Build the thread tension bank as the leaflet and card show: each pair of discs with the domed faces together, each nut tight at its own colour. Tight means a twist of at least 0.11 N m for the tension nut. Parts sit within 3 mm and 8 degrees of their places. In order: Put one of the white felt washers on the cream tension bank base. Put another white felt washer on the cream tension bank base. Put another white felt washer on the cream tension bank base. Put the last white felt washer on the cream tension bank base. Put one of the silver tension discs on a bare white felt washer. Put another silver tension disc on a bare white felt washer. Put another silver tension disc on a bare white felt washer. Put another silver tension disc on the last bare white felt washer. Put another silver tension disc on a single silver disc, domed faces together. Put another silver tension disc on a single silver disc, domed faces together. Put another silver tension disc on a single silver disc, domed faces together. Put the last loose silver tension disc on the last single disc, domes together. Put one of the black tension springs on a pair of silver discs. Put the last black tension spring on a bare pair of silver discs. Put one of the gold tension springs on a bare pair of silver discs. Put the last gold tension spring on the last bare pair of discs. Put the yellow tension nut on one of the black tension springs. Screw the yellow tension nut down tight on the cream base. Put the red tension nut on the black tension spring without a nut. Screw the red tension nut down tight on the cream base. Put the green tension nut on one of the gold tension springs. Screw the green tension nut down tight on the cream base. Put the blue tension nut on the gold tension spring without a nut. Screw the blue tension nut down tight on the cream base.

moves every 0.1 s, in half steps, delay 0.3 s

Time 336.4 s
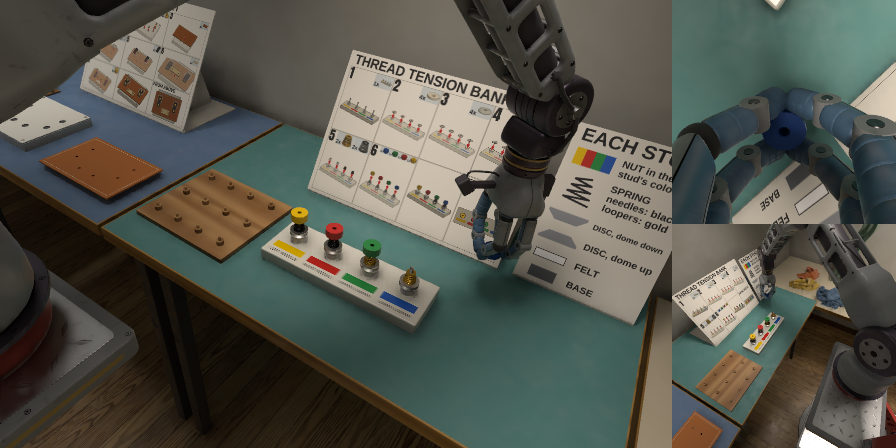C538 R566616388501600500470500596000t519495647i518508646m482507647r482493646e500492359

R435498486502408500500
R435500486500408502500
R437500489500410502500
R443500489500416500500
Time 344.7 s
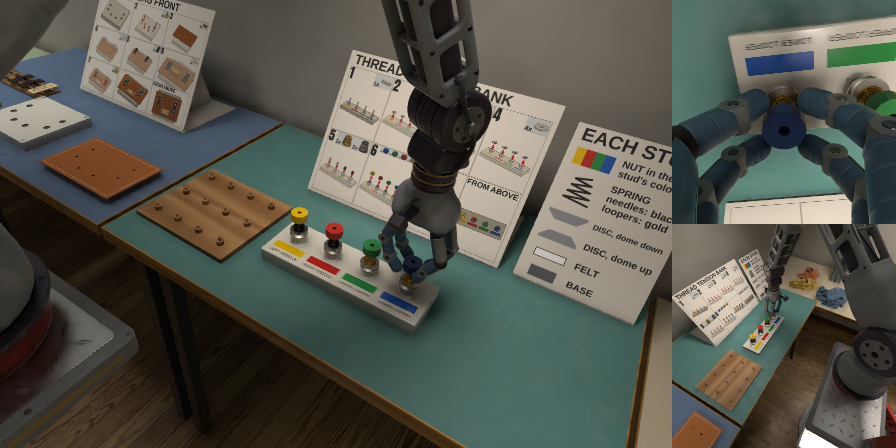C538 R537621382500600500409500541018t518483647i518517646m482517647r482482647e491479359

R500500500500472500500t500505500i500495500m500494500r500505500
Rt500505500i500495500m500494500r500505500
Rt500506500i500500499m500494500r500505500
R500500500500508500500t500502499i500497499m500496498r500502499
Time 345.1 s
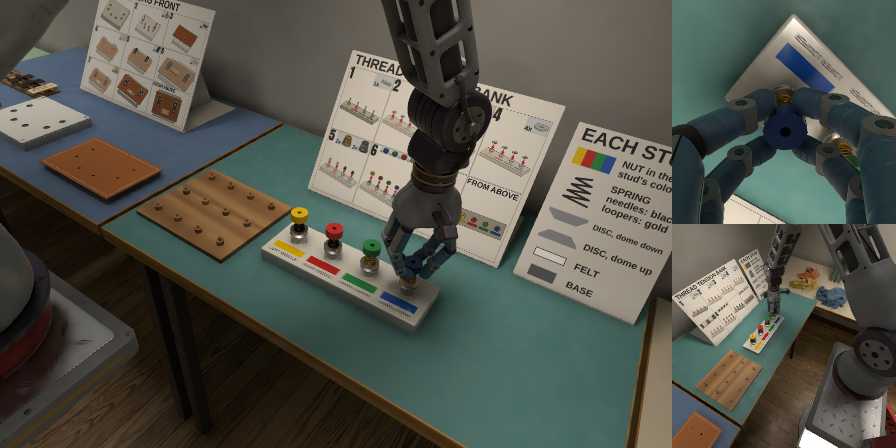C538 R537621382500600500403500477007t518489647i518512647m482511647r482489647e491479359

R500502500500550500500t500507496i500489495m500488494r500510495
R500502500500594500500t500513493i500480491m500480489r500518490
R500502500498618500500t500516491i500476488m500476487r500522488
R500500500498622500500
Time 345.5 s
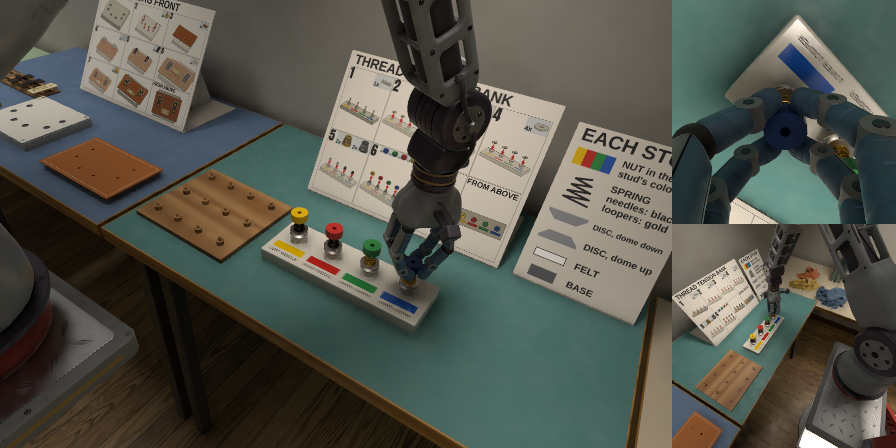C538 R537621382500600500400500491003t519492647i518511647m482508647r482492646e491479359

R502498500500622500500
R502498500500622500500t499509496
R502498500498624500500
R502498500498624500500
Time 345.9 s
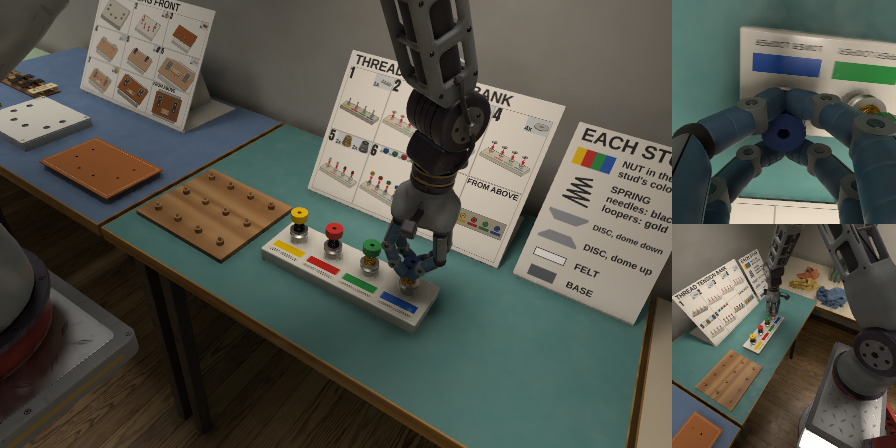C538 R536622382500600500421500562000t520499643i518506645m482506646r482494645e491479360

R502498498500622500500t498509495
R500500498500622500500i500480489m500478488r500521489
R500500500500622500500
R500498500498622500500
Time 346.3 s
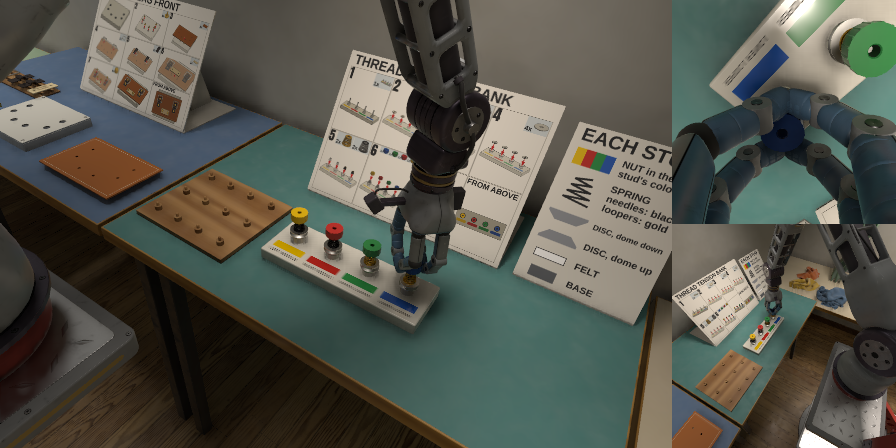C538 R537622382500600500510500600000t520499644i518506645m482506646r482494645e491479360

R500498500498624502500
R500500500500624500500
R500500500500622500500
R500500500500622500500
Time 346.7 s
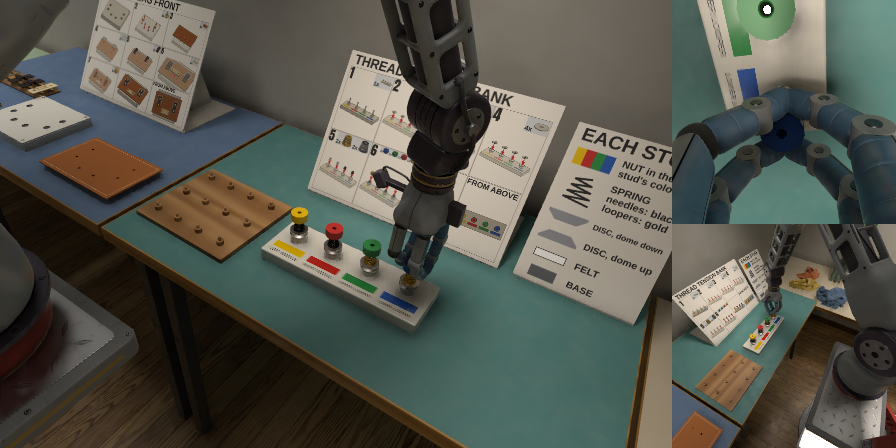C538 R537622382500600500577500564000t520499644i518506645m482505646r482494645e491479360

R500500500500622500500
R500500502498624500500
R500500502498624500500
R500500502500622500500
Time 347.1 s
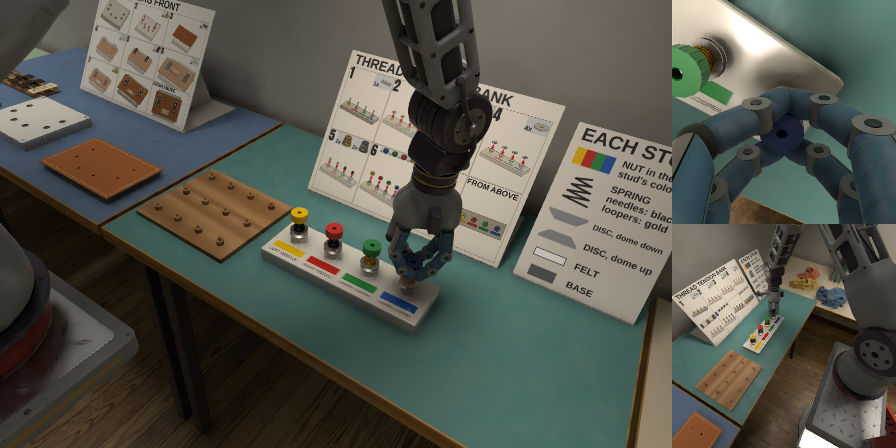C538 R537622382500600500595500470000t520499644i518506645m482505646r482494645e491479359

R500500502500622500500
R500500502500622500500
R502500502498622500500
R502498502498624500500m500479488r500520489
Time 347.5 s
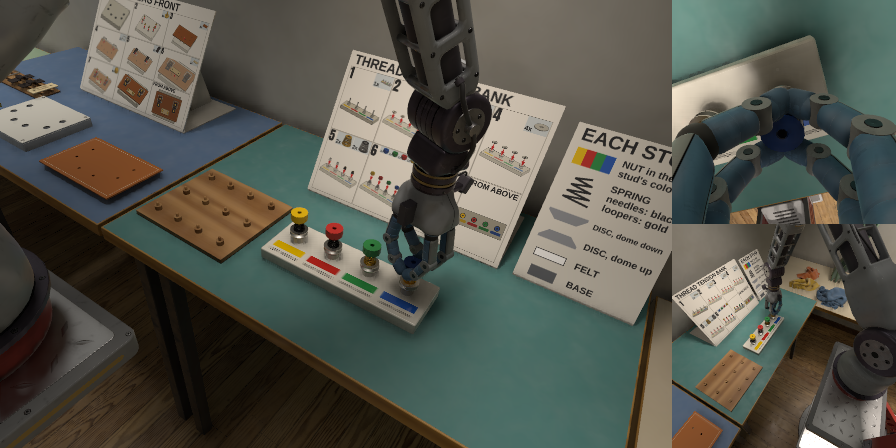C538 R537622382500600500536500407000t520499644i518506645m482505646r482494645e491479359

R502500502498624498500t499503498i500487493m500486492r500513493
R502500502500614498500t499492502i500500499m500500498r500500499
R502500502500572500500t499485503i500510501m500510500r500490501
R502498502500528500500t499484504i500512502m500511501r500489502
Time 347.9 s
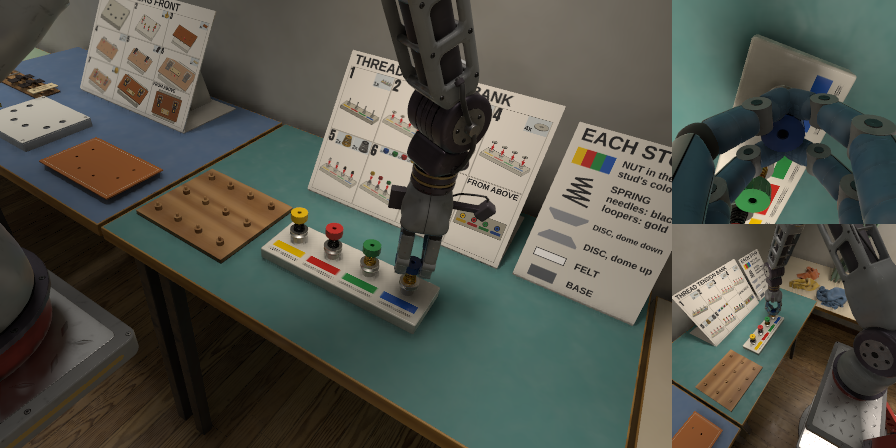C538 R536622382500600500459500409000t520499643i518506645m482505646r482494645e491479360

Rt498485503i500512502m500512502r500488502
R500500500t499494501i500509501m500508501r500493501
R500502500500492500500t500500499i500502500m500502500r500498500
R500500500500450500500t500502499i500499500m500499500r500501500
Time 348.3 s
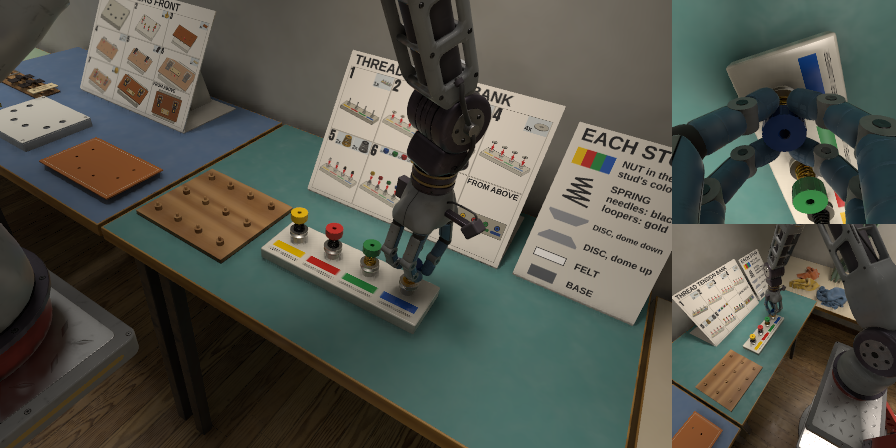C538 R537622382500600500425500434014t519485647i518514646m482514646r482485646e491479359

R500500500500406500500m500498500r500502500
R500500500500382500500t500501500i500498500
R500500500502378500500
R500500500502378500500
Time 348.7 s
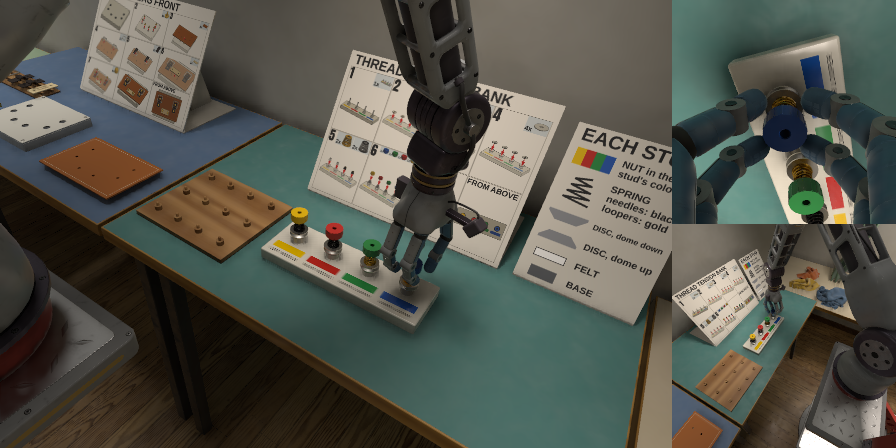C538 R537622382500600500442500418020t518482646i518518647m482518647r482482647e491479360

R500500500502378500500
R500500500500378500500
R500498500500378500500
R500500500502376500500
